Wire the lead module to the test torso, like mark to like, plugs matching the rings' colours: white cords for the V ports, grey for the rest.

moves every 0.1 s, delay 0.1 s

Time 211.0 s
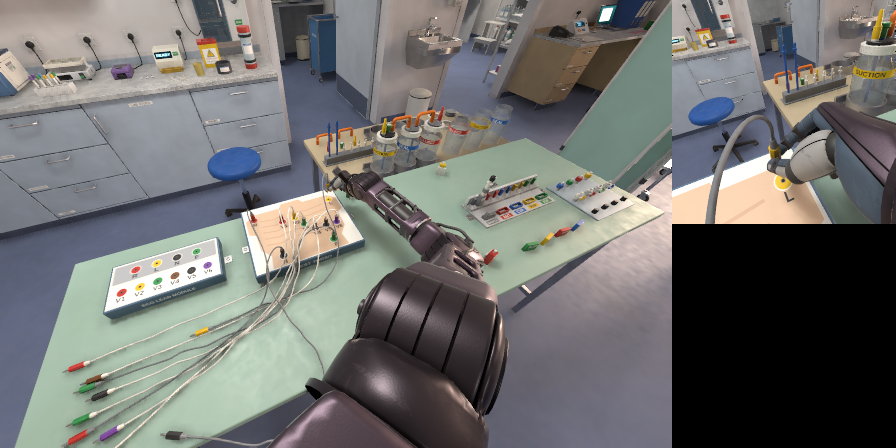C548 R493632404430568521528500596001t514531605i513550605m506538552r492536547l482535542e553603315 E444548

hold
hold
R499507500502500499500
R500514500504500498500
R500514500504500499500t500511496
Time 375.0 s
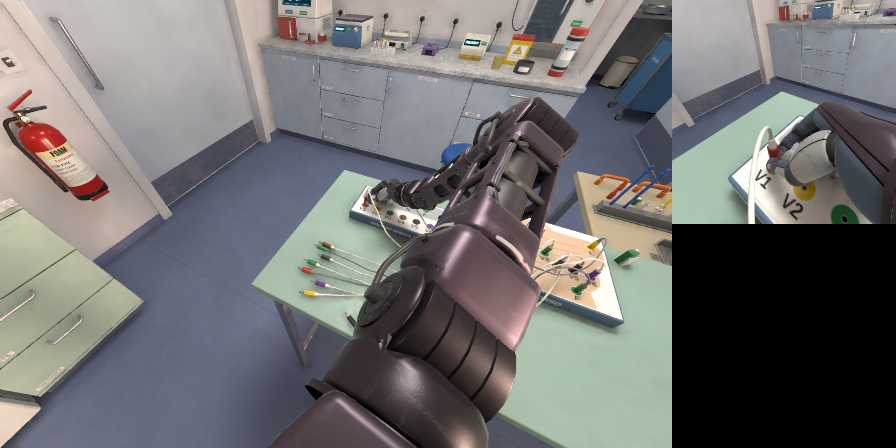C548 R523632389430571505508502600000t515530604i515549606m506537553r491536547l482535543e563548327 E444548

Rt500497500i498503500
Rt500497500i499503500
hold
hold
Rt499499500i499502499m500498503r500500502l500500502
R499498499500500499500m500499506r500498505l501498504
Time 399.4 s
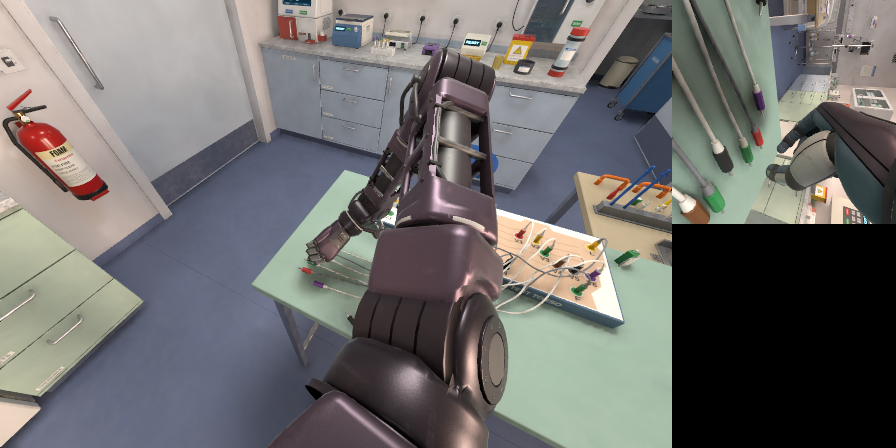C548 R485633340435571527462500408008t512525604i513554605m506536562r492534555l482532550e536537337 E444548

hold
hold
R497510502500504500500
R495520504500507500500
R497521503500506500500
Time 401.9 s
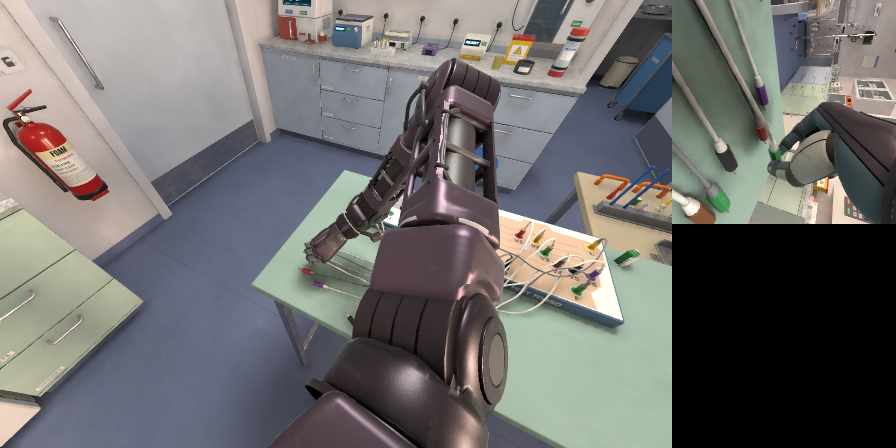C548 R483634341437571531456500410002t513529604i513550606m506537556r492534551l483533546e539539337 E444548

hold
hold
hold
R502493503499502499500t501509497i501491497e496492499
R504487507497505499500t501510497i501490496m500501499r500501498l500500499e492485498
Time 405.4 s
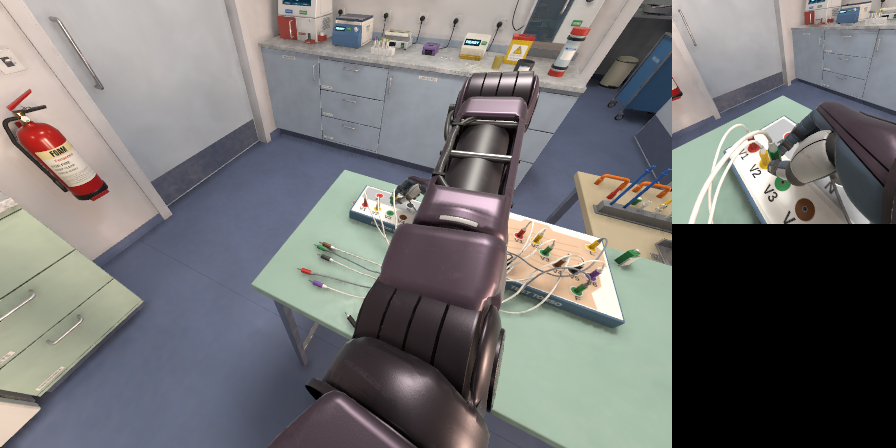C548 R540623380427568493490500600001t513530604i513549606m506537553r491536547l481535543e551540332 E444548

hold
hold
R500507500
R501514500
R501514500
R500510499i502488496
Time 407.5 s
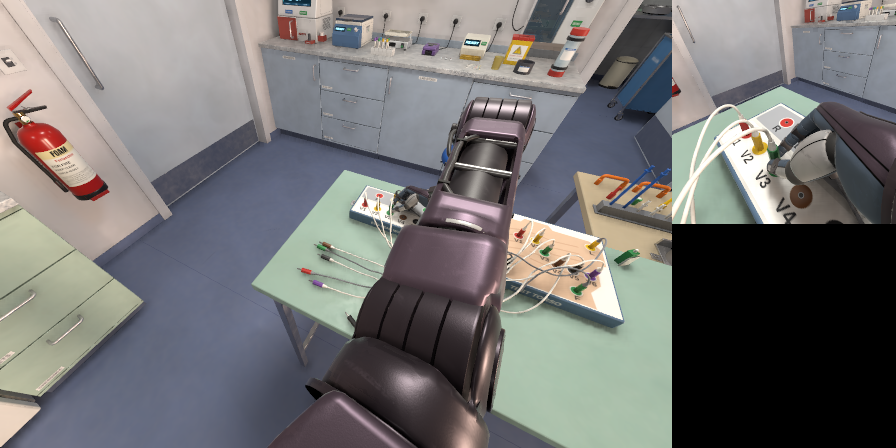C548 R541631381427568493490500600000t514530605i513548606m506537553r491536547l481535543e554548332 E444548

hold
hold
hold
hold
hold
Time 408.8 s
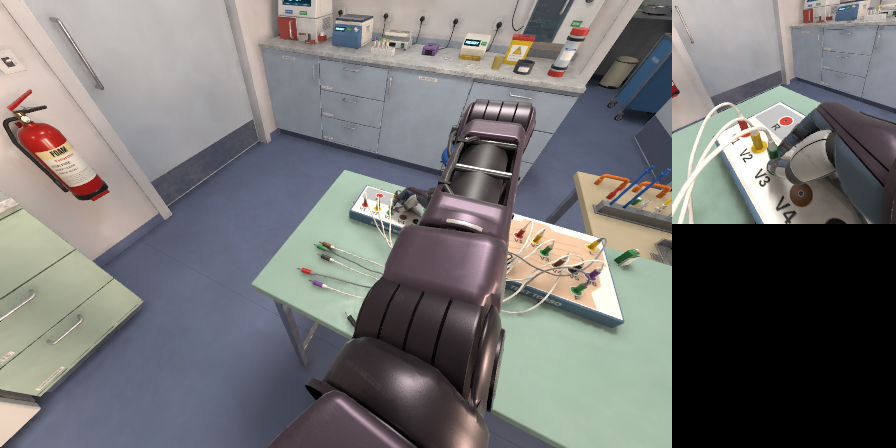C548 R541632381427568494491499600000t514530605i513548606m506537553r491536547l481535543e554548332 E444548

R499501499t499496500i500504500m500499508r500498507l501497505
Rt499495500i500506500l501498506
Rt498495500i499506500
Rr500499503l500500503
Rt499499500i499501500m499500502r500500502l500500502
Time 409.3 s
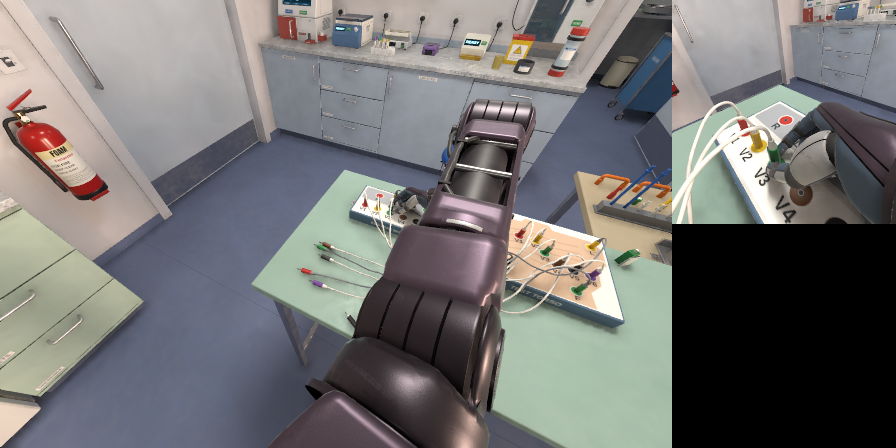C548 R541632380427568494491500600007t513526605i513553605m506536561r492534554l482533549e554548332 E444548

R499498499500500499500r500500501
R497493499501500492500i500499500
R496488499502500485500
R495485498502500482500l500500499e480468503
R495484498501499482500
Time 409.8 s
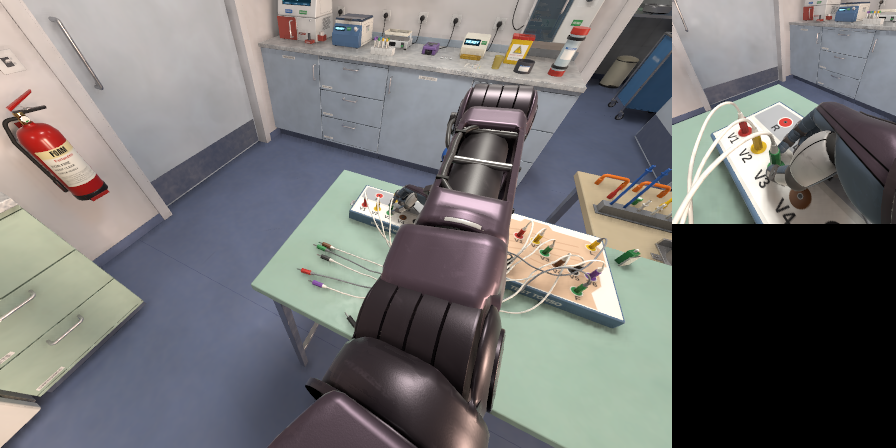C548 R541630380435576495491499600008t512524605i513554605m505536563r492534555l482533551e551542332 E444548

R495485499501499482500
R496486499502500482500t501505500i501495500
R497489499502500482500
R497491499502500482500t500505500i500495500
R496495499502500482500t500505500i500495500
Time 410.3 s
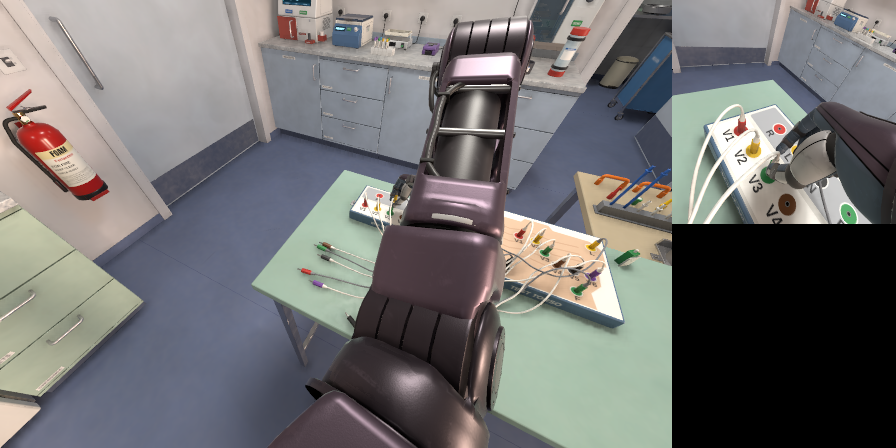C548 R540623380464593497491499600004t513527605i513551606m505536563r492534555l482533550e540526332 E444548

R496498499501500483500t500505500i500495500
R497500499500500489500t500505500i501495500
R499501499t500505500i501494499
R500504499t500506500i501494499
R500507499t500507499i501494498
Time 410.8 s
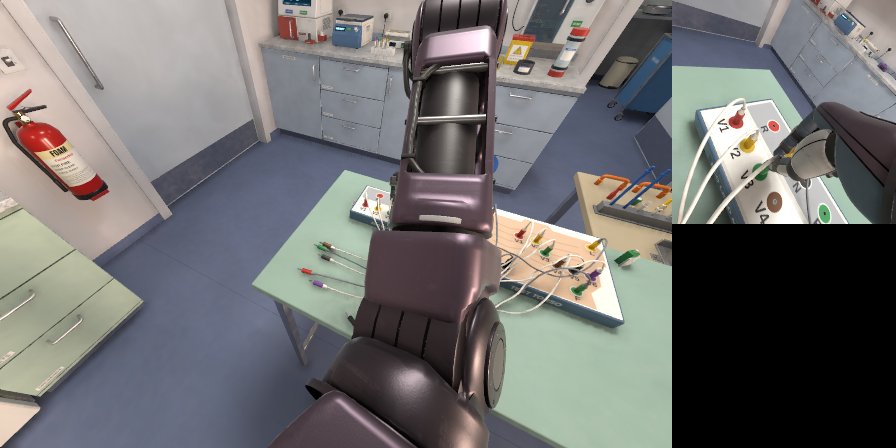C548 R540622380487599499491500600000t513532605i514546606m505536563r492534555l482533550e532521332 E444548

R500510499t500509497i501492497m500500499
R500514499t501519492i503481492m501500498r500500498l501500498
R500516499t503529486i505473486m501500497
R500515500t503532484i506472484r500500497
R500513499t502527488i504476488m500500497l501500498
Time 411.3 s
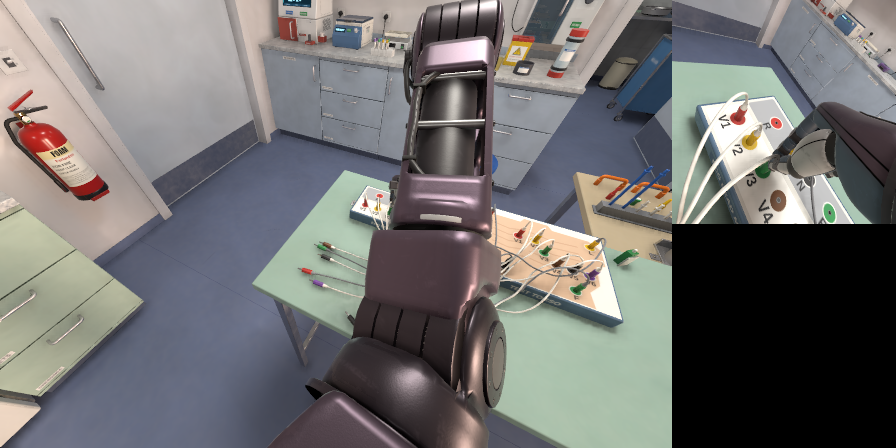C548 R540625381486599500490499600000t513533605i515543605m505536561r492534554l482533549e533524334 E444548

Rt501521492i503482492m500500497r500500498
Rt501515495i502488495r500500498l500500498
Rt500512497i501491497m500500498r500501498l500501499
R500512500m500501500r500501499
R500508500m500500501r500501500e499504502
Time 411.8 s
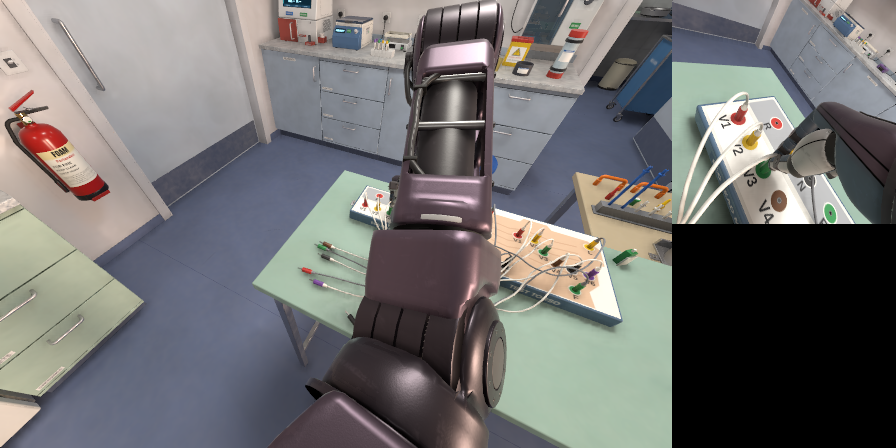C548 R540625381486599500490498600000t512533606i514543605m506537557r492534551l482533546e533524335 E444548

R501503499r500500501l500500501e497501501
R500502499t501509497i501496498m500500502r500500502
Rt501500498i500505500m500500503r500499502l500499503
Rt501493498i499511500m500500504r500499504l500499503
Rt500492498i498512500r500499503
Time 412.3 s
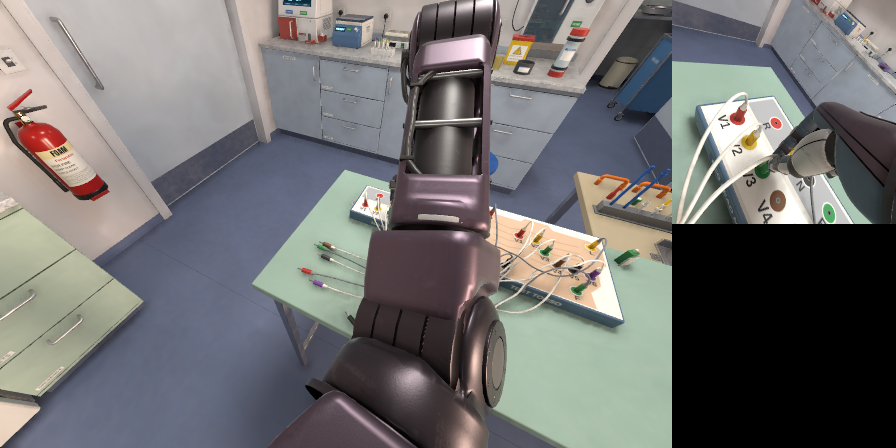C548 R540625380487599499490500600000t512532605i514543605m506537560r492534553l482533548e531523333 E444548

Rt501492499i498512500
Rt500496500i499505500l500500501
Rt500499500i500501500
R500498499
R502492499t500501500
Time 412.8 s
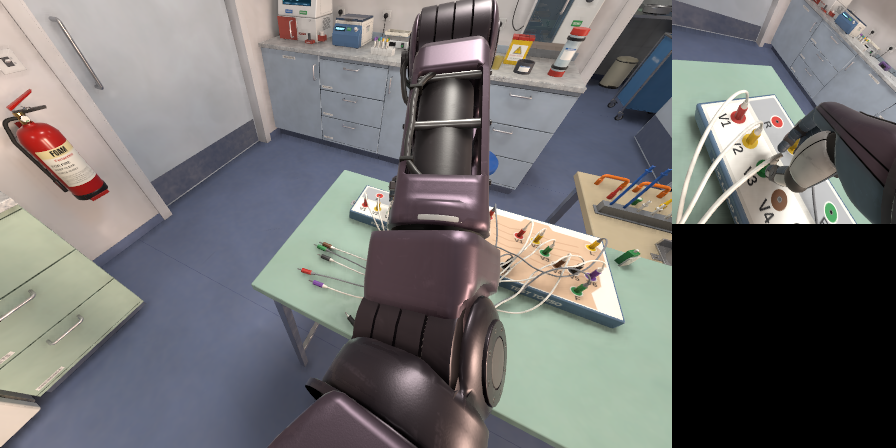C548 R540626380486599499491500600009t513524604i513555605m506537562r492533555l482533550e531524333 E444548

R504485500i500499500
R503482499
R500481499501498499500
R497480499502493498500
R492479499502488497500
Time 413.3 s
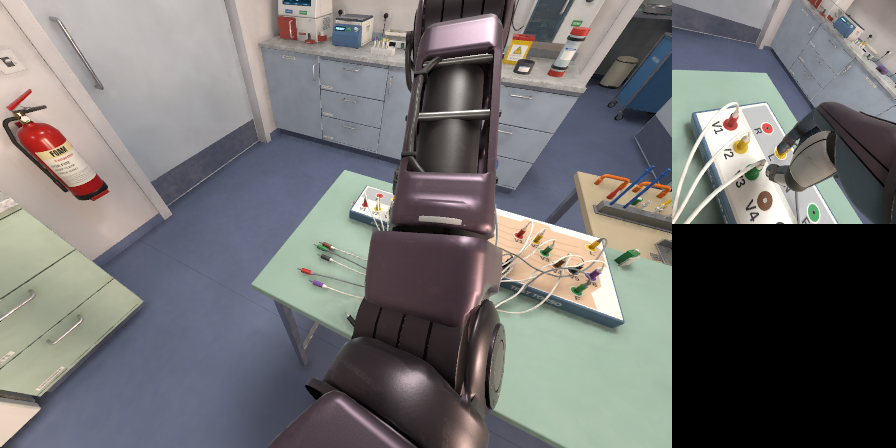C548 R541616380488599500486498599008t513525604i513554605m506537562r492533555l482533550e531517330 E444548

R483482497504482496500e491489495
R474488496506476494500
R470494496507471493500
R469498495508469493500
R469500492509468494500e494501501
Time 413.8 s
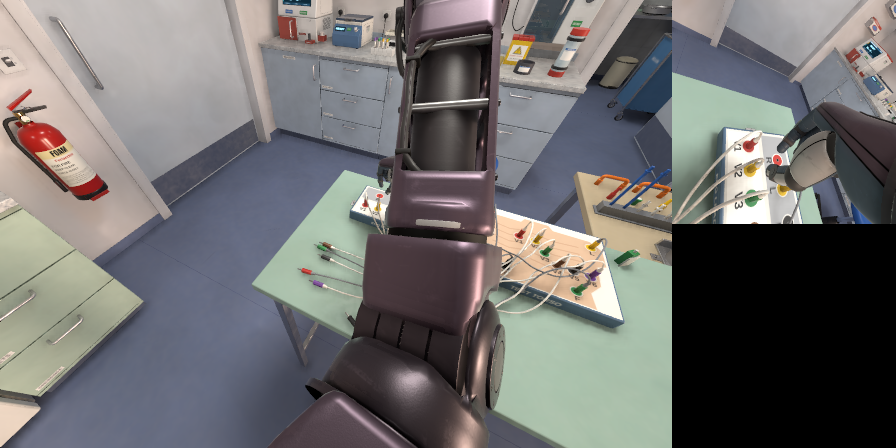C548 R530611379497600506448493585008t513525604i513554605m506537562r492533555l482533550e527513328 E444548

R471500489510468494500e497501501
R471500486511467495500e509499498
R472500484511467496500e511499498
R474501483511468496500
R475501483512468497500
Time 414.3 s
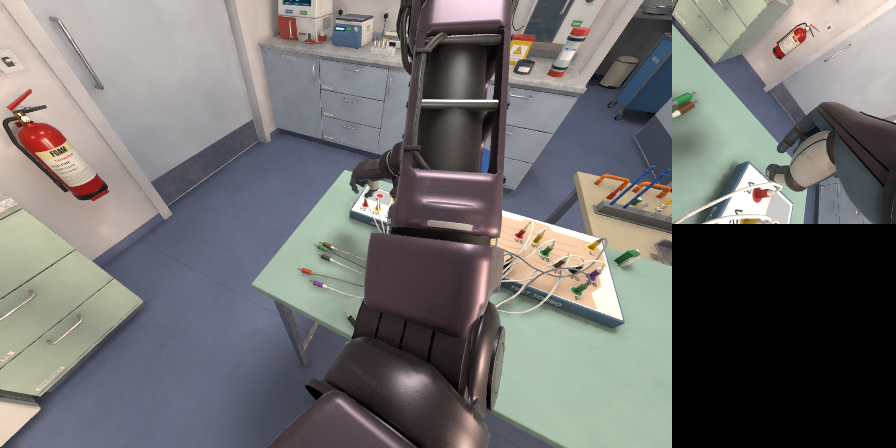C548 R515611373498597525408488537008t513525604i513554605m506537562r492533555l482533550e528512327 E444548

R475504482512468498500
R477507481513467499500e501509506
R480512481513468500500
R482516481513468500500
R485520483514468502500
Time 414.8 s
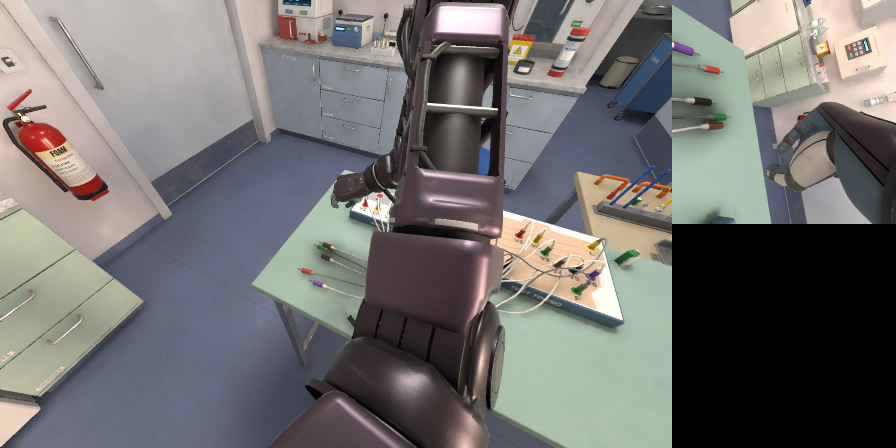C548 R502615364480589541404489476008t513525604i513554605m506537562r492533555l482533550e529515329 E444548

R488523484514468503500e508527513
R491524486513469504500e506529513
R493524487512470504500e506530512
R494522488510475504500e507528510
R494519490508480504500e507524507
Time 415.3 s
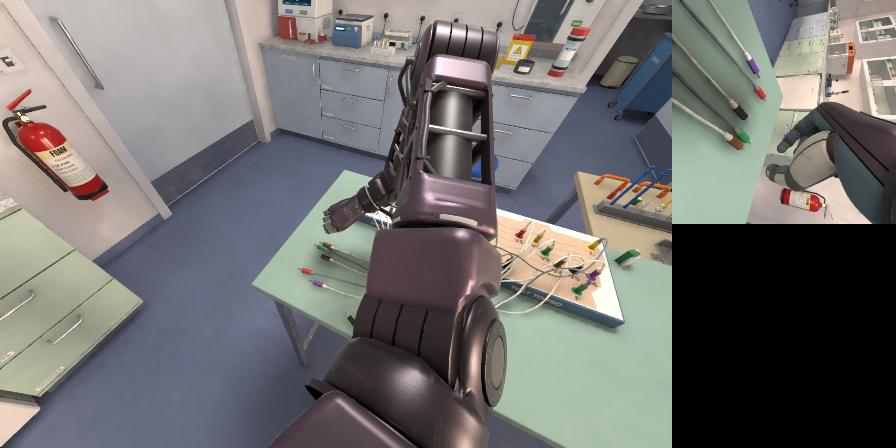C548 R495628356448575540437497423008t513525604i513554605m506537562r492533555l482533550e534531336 E444548

R495516491506486503500e505520505
R496513492504492502500e503516504
R497507495
R499502498500499500500
hold
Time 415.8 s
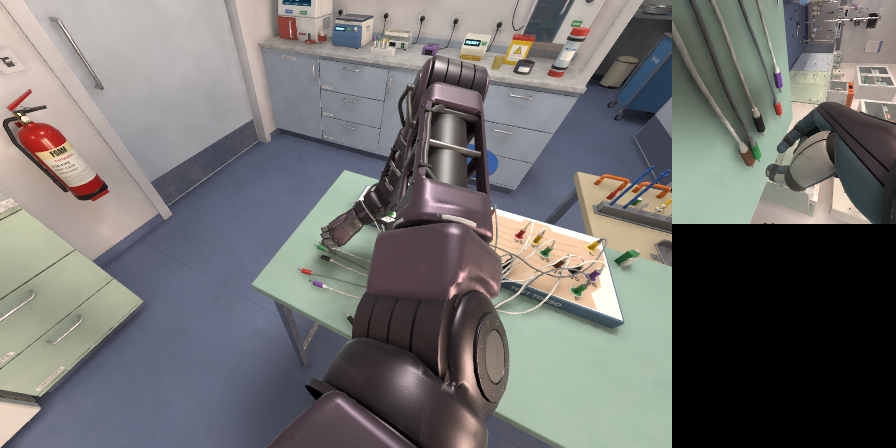C548 R493634353439570537449501414008t513525604i513554605m506537562r492533555l482533550e536538338 E444548

hold
R499510505500498500500
R498521510500495500500t500504499i500497499l500500499
R500522508500496500500t500502500i500498500l501500500e512530502
R500516504500498500500t500503500i500498500e517523498
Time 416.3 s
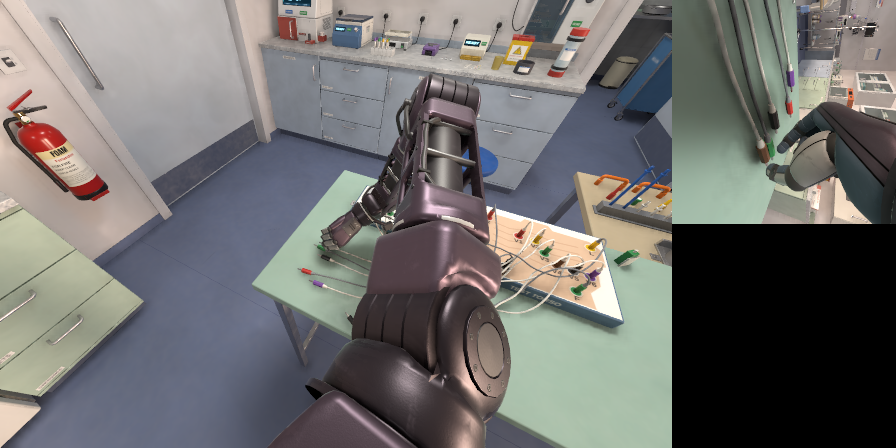C548 R493640356438571533453500412006t513526604i513553605m506537562r492533555l482533550e536544339 E444548

R500509500t501505499i501496499m500500498r500500498l500501498e512515498
Rt501506499i501495499m500500497l500500498e508507498
Rt501507498i501493498r500500497
R500500499t501508498i501493498m500500497l501500498e505500498
R500495499i501492498m500500497r500500498e504496498
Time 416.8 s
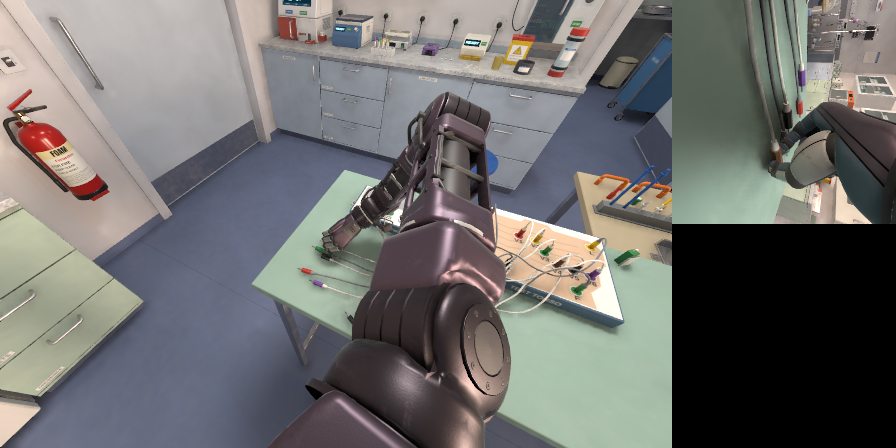C548 R493642357437570533454500411002t512529604i513550604m506537559r492533553l482533548e542550338 E444548

R499488499r500500498l501501498e502490498
R499480499t501504499i501495499m500500497r500500498l500500498e498481498
R499476499t500502499i500498499r500500498l500500498
R499484498r500501499l500501499
Rm499500500l500501500
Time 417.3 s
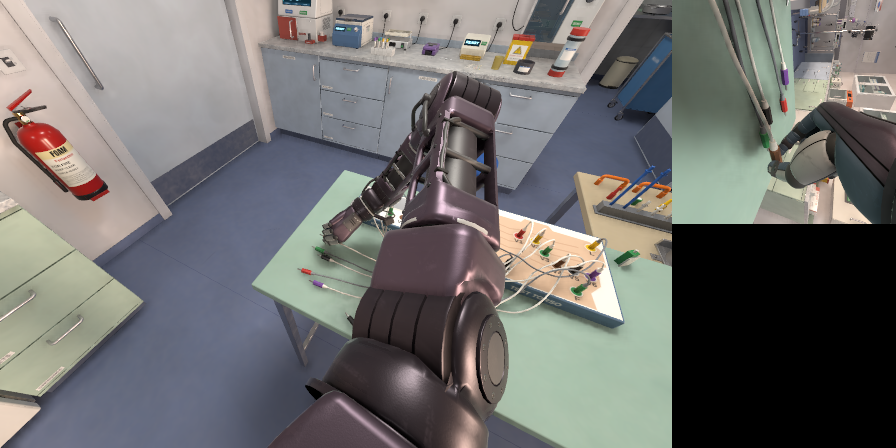C548 R493635356437571533454500411002t512529604i513550605m506537555r492533550l482533545e542543337 E444548

R500499500m500500501r499502500
hold
hold
hold
R502493501499502499500
R504487504497505499500t501507498i501493498
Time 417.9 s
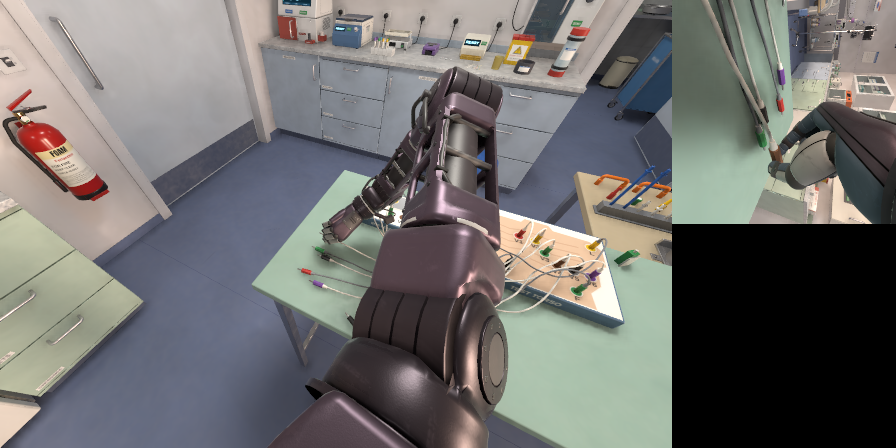C548 R493634356437571533454500411002t512529604i513550604m506537556r491535550l482534545e541542337 E444548

R504481507493509498500t501508498i501492498m500500499r500500499l500500499
R505478508490513497500m500500498r500501498l500500498
R507476509487518497500t501508498
R508474511483522497500i501492497m500500498r500501498l500501499
R510474512481524497500m500501498l500501499
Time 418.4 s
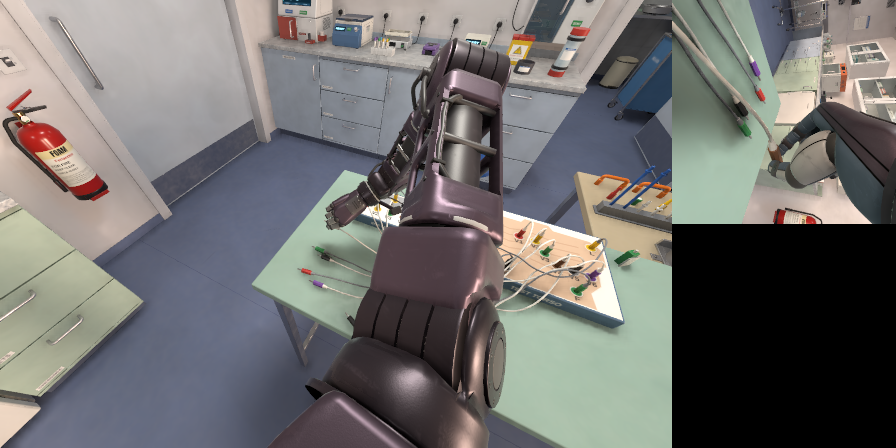C548 R497624360447578534437490423001t512529604i513549605m506537555r491536548l482534544e539532335 E444548

R512476513480526497500e490482495
R516479513480527498500t501511497i501490497e492487496
R519483513480526499500t502513496i502488496e496492497
R522488514479526501500t502516495i503486495e501498499
R525492514479527501500t501508497i501492497e504503501
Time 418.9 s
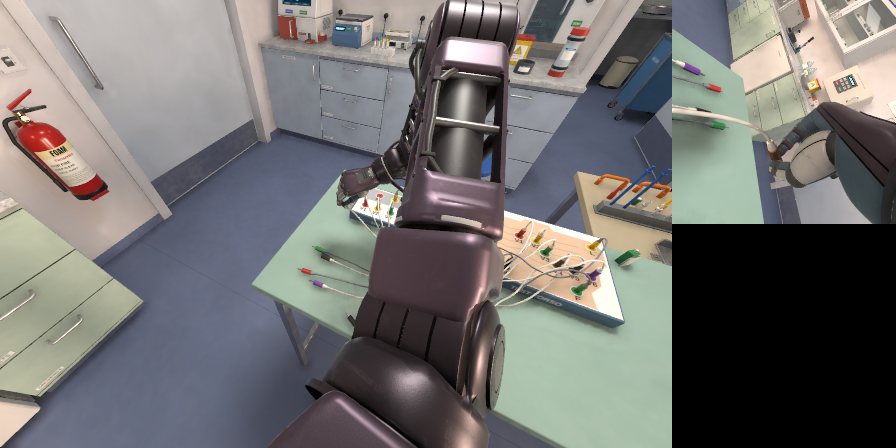C548 R505613368465591522409472468001t512530604i513549605m506538553r491536547l481535543e535523332 E444548

R526496512479527502500t501510496i501490496e511506500
R527498511480527503500t501508497i500492497e517507498
R528499510480526504500t502509497e517509499
R529500509480526505500e518510498
R529500507480527506500e516509498
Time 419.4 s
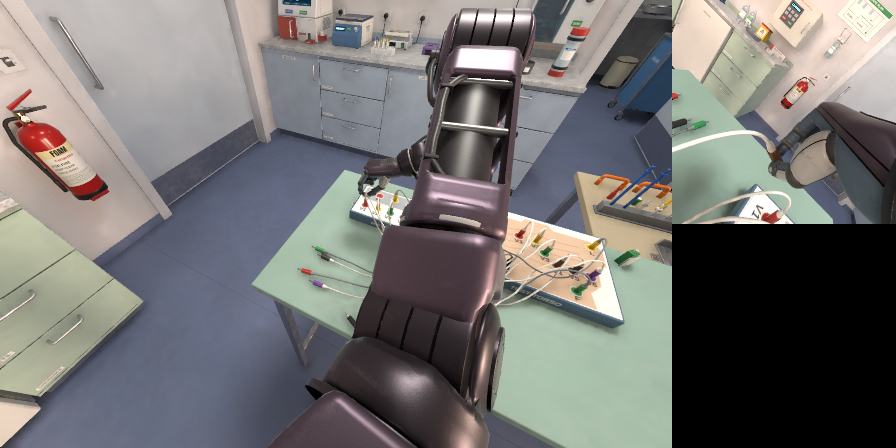C548 R520611374466594502410467528002t512529604i513549605m506538553r491536547l481535543e540525332 E444548

R530500505480527507500e513509499
R530500503481526508500e516509497
R530501501481526509500t502510497i501492497e516509496
R530502499482526509500t502509497i501493497e516508495
R530503498482526510500e515508495
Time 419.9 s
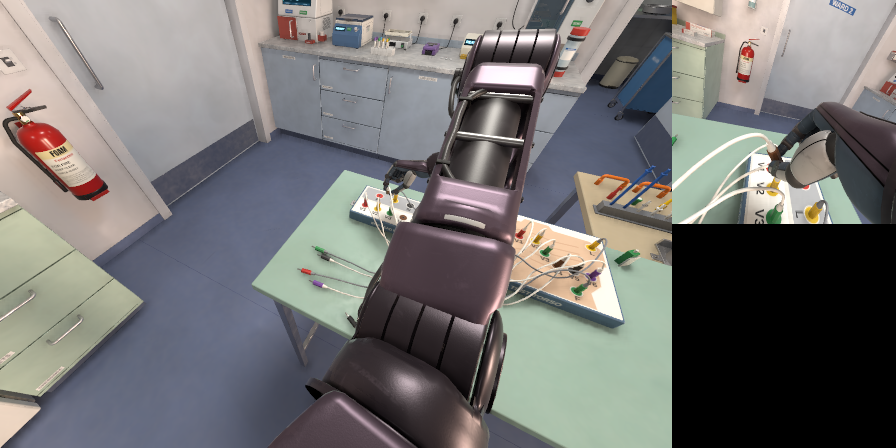C548 R536611376450586489441476577002t512529604i513549605m506538553r491536547l481535543e549529330 E444548

R527507497484524510500t502510497i501491497
R523512497486522510500t502512496i502489496
R515517498488518509500t502510497i501491497
R507519498491514506500t502508498i501492498
R502517499495509504500
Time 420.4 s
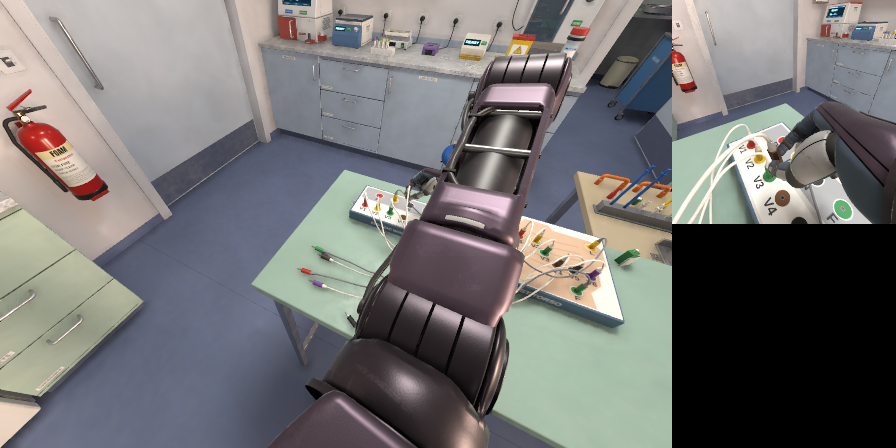C548 R549615376431572491481495598001t512530604i513549605m506538553r491536547l481535543e555535329 E444548

R499514499497505502500
R499511499
R499508499
R499505499
hold
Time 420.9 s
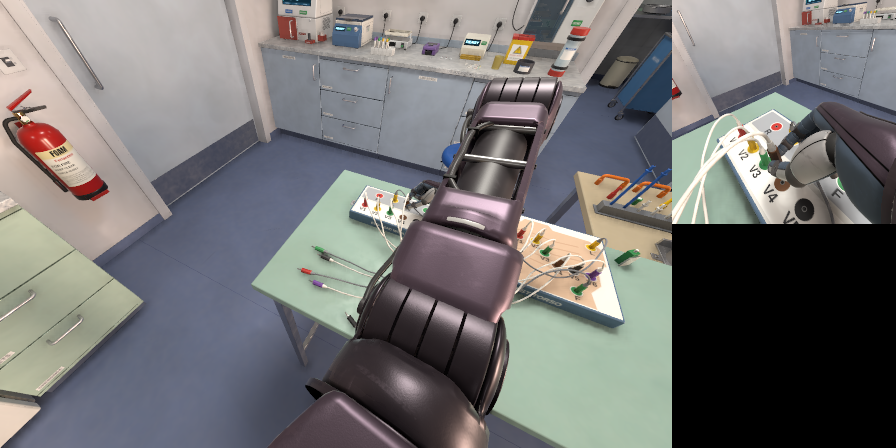C548 R549623375427568493491500600002t512529604i513549605m506538553r491536547l481535543e556541329 E444548

hold
hold
R499507500498500503500
R499515500496500506500
R499515500
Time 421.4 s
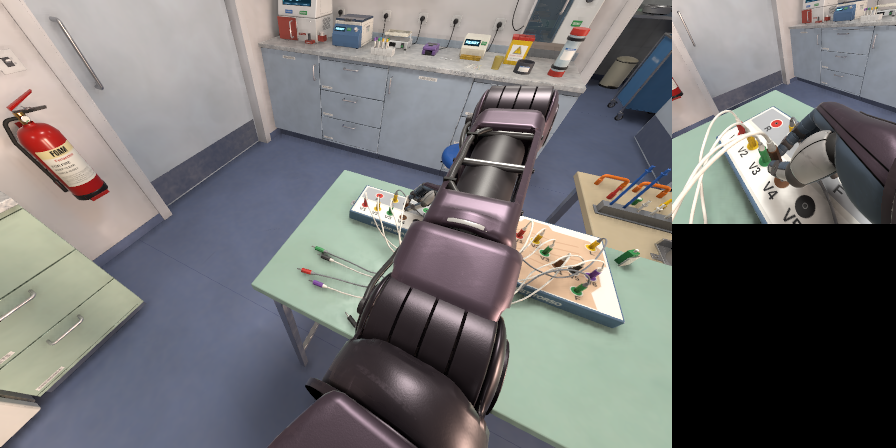C548 R550625376425566492491502600002t512529604i513549605m506538553r491536547l481535543e557543330 E444548

R499510500
R499506499
R499505499
R499504499
R499503500
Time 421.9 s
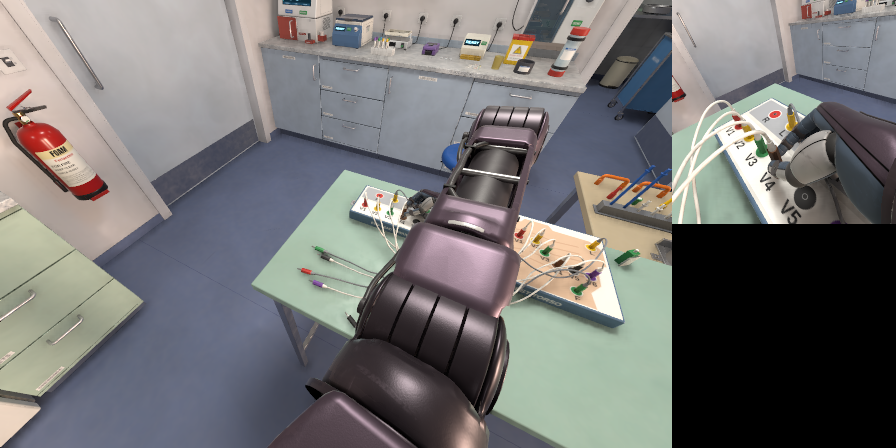C548 R549630376424564491490503599002t513529604i513549605m506538553r491536547l481535543e558550330 E444548

Rt501510497i502491497
hold
Rt501512496i502489496
Rt501510497i501491497
Rt501512496i501489496
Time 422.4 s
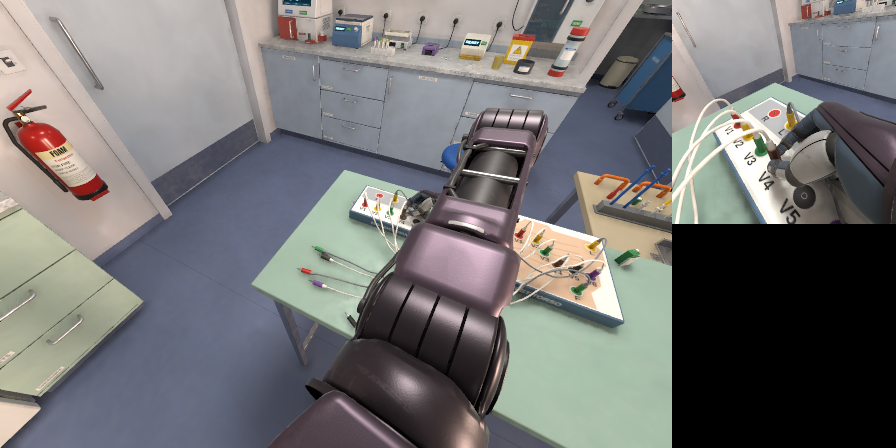C548 R549631376424564491490503599001t513530604i514549605m506538553r491536547l481535543e558550330 E444548

R499503499t501514495i502487495
R499506499t501516494i502485494
R499507499t501518493i503483493
R499506499t501520492i503481491
R499504499t501521491i503480490
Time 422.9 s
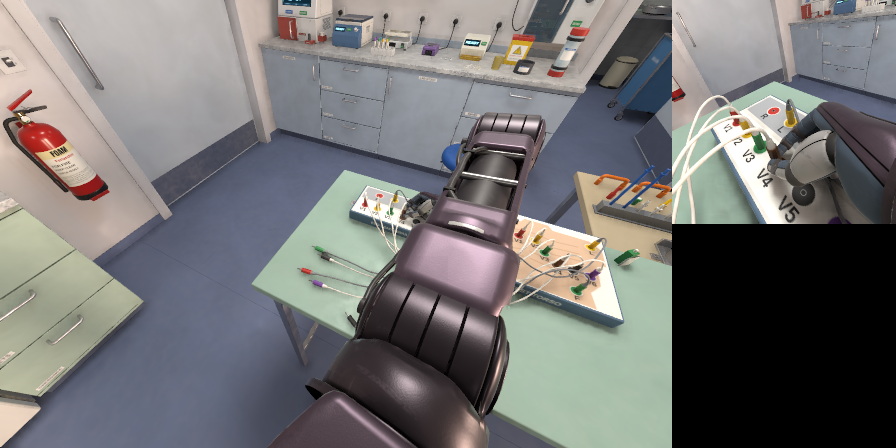C548 R550632376424564491490503600000t514530604i516549605m506538553r491536547l481535543e559552330 E444548

Rt501521491
R498503499
hold
Rt502523490i503479490
R498501499t502524489i503477489
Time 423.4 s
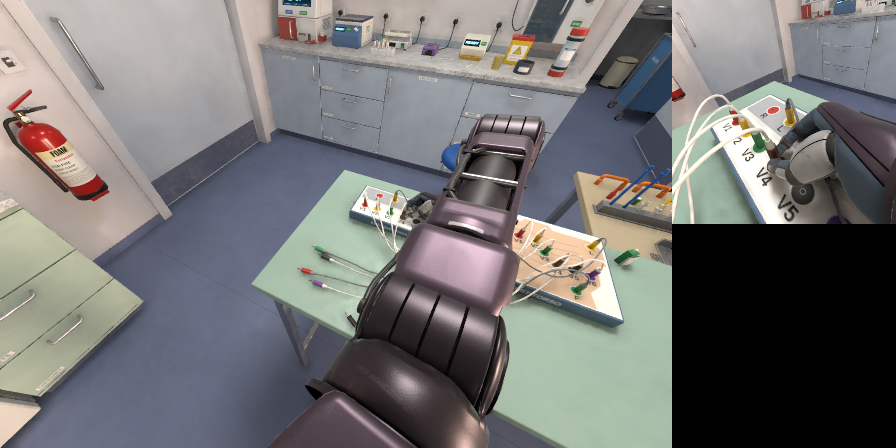C548 R550632376424564491490503600000t514530604i515548605m506538553r491536547l481535543e559552330 E444548

R498500499
Rt501518493i503483493m499500502r500499501l500500501
Rt500505498i501495498m499499503r500499504l500499502
Rt499496500i499504500m499499508r500499505l501498506
Rt499495500i499505500m500499505r500499504l501499504
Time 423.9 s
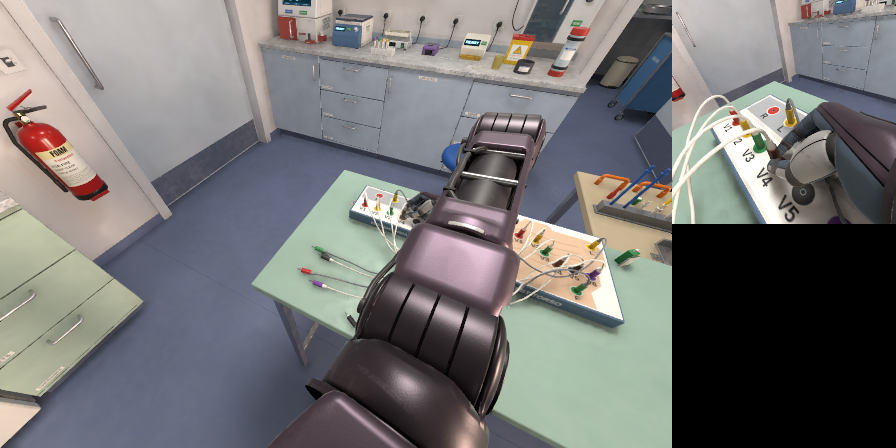C548 R550632376424564491491503600001t514530604i514549605m505537555r492535550l481535544e559552330 E444548

Rt499495501i499505501
R499498500500500499500m500500502r500500502l500500501
R498492499501500492500t500499500i500501500r500500502l500500501
R497487498502500485500m500500502
R496484498503500481500m500500502r500500502l500500501
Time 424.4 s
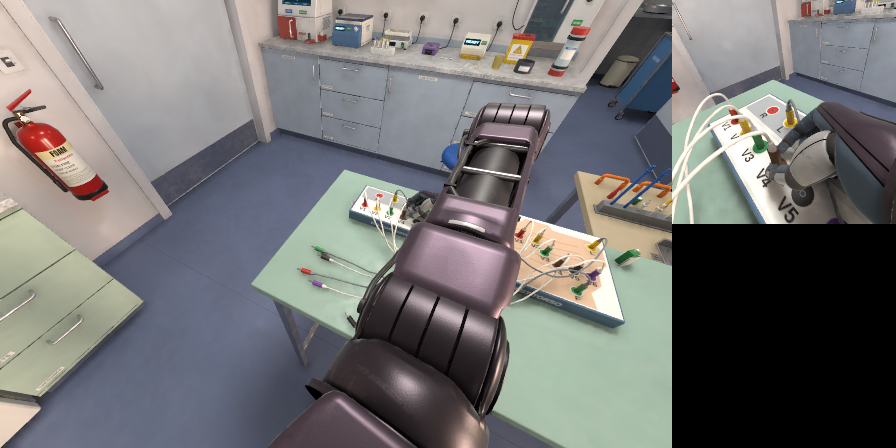C548 R549631375429570492491503600008t513525605i513554605m505536560r492534554l482534548e558549330 E444548

R496484499503500480500
R496484499502500480500
R496485499502500480500t500504500i500496500l501499501
R496487499503500480500
R496491499503500481500i500496500
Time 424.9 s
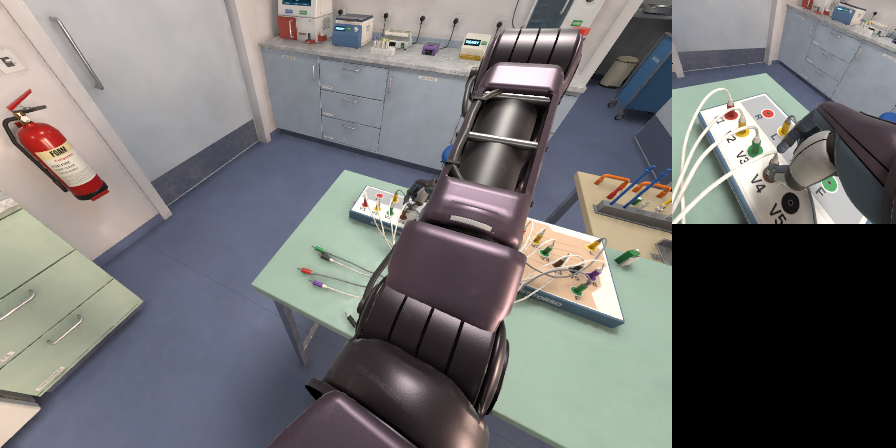C548 R549624375459591496492501600006t513526604i513553605m505536562r492534555l482533550e552529328 E444548

R496495499502500481500t500504500i501495500e484483499
R496498499502500482500t500504500
R497500499501499488500i501495500
Rt499504500i500495500
R500503499t500504500
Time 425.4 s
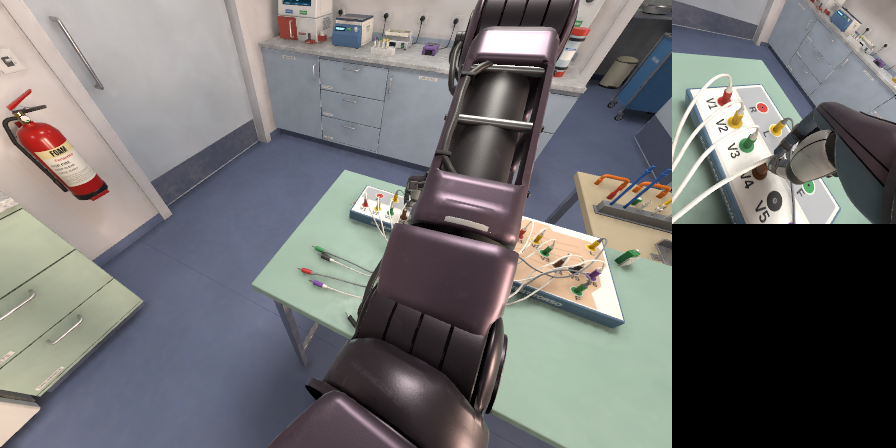C548 R549622375486599499492500600000t513532604i514546606m505536562r492534555l482533550e544520327 E444548

R500507499i500495499
R499510499t500506500i501494499
R499513499t500508498i501493498
R500516500t502519493i503484493m500500498r500500498l500500498
R500517499t504533485i505476486m500500497
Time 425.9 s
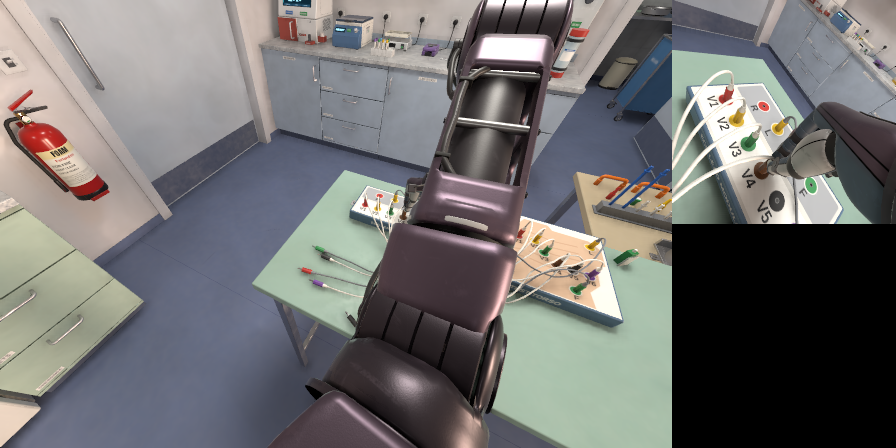C548 R549624377486599500491499600000t512529606i515539604m505536562r492534555l482533550e545522329 E444548

R500516498t503532487i504479488r500500497
R500512498t503532487m500500497l501500498
Rt503530487m500500497r500500498
Rt502526490i503482491r500500498l500500498
Rt502521493i502487494m500500498r500500498
R500507498t501519494i501490495m500501499l500501499
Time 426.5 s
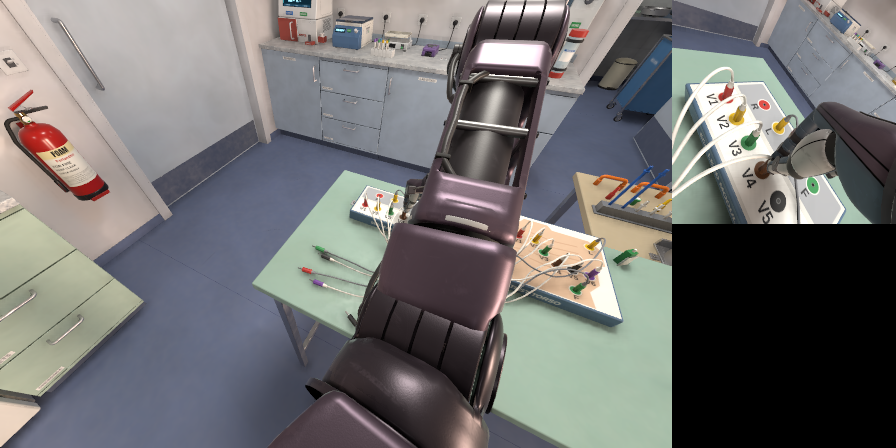C548 R549625377486599500491499600000t512530606i515539604m505536557r492534552l483533547e545523330 E444548

R500501498i501490495
R499501498t501514496i500495498m500500501r500501500l500500501
Rt501501498i495506500m500499504r500500503l500499502
Rt503488500i495514501m500500505l500498503
Rt504486501i496516501m500500505r500500503
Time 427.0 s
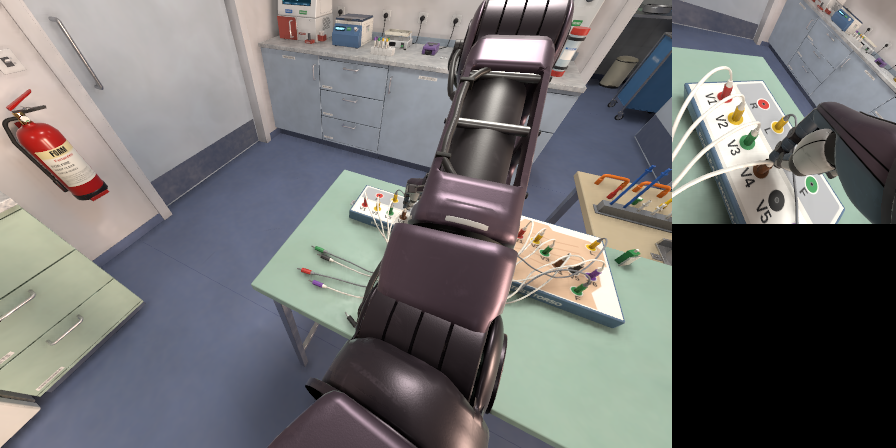C548 R549625376486599499491500600000t509538604i516539604m505537557r492534551l482533547e544522328 E444548

Rt506485501i497516501r500500502l500500502
Rt504489501i498507501r500500502
Rt501497500i500501500
R499498499t499502500l500501501
R502491500
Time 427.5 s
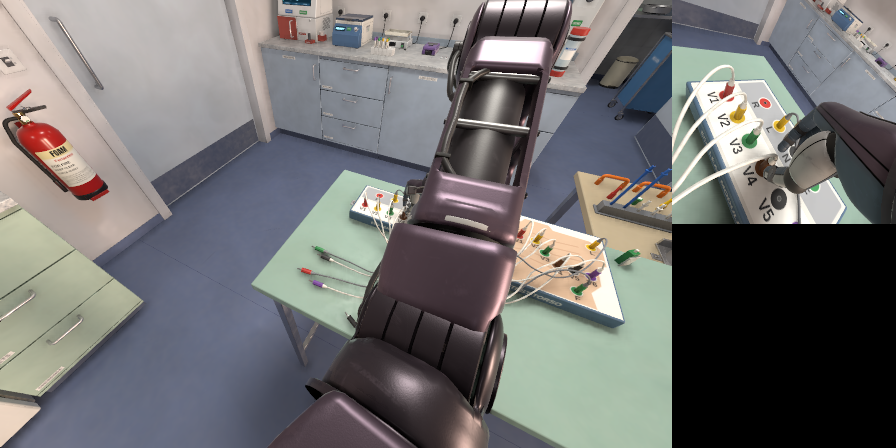C548 R549625375486599499491500600012t514522604i512556605m505537562r492534555l482532549e545522328 E444548

R504485500i500499500
R503481499
R500480499501498499500
R493478499502494498500
R486478498502488497500
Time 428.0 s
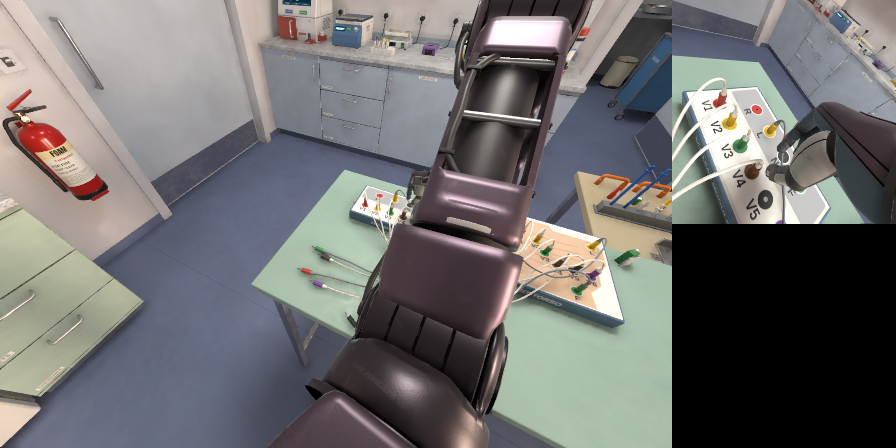C548 R550618375487599499490499600008t513525604i513554605m505537562r492534555l482533550e544517325 E444548

R477483498504481496500
R469491497505475495500e491494499
R465496496507470493500e491497502
R465499494509468493500e494499502
R466500490510467494500
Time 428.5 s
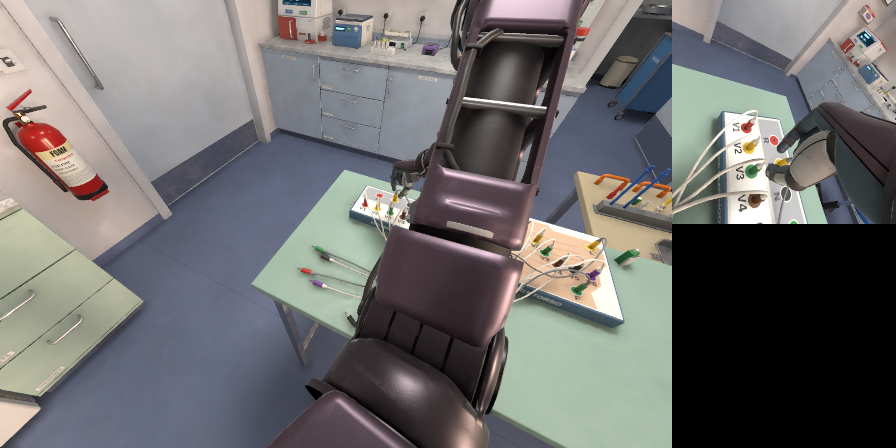C548 R538610375495600505453494588008t513525604i513554605m505537562r492534555l482533550e540511323 E444548

R467500488510466494500
R468500485510466495500
R469500484511466496500
R470501482512467496500e499502502
R471501480512467497500e498503503
